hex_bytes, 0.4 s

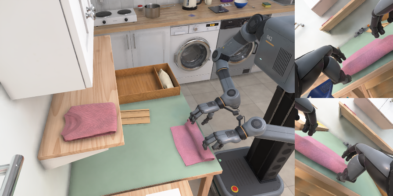R 236 824 770, -44 89 -11, -88 -45 -16, 54, tips 16 12 123, 27 82 125, 6 82 125, -13 40 66. L 269 825 607, -45 89 -4, 88 45 18, 55, tips 17 -11 124, 27 -82 125, 6 -82 125, -13 -40 66. Base. Camera 1699, -3 64 77, 100 5 0

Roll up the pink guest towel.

7FA7EF83E8557FC8015C87FF7DB8008048298008008297FF80080080080081683E7AF7F78015D17FE81C8008047D78008007E27FF800800800800800800
